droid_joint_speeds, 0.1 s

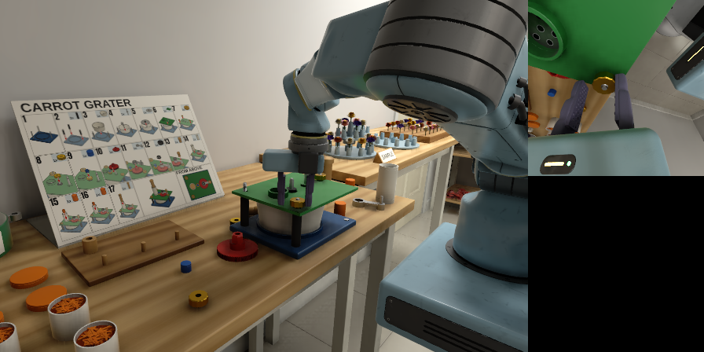R joints -91 69 -96 136 43 95 160, 347 181 108, 1 0 -100, -80 -60 -1, 37. Torso joints 508. Camera -3 691 328, 64 -72 -28, -75 -67 2

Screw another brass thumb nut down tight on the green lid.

[0.06, -0.33, 0.21, -0.03, 0.05, -0.47, -1.17, 0.49, -0.001]
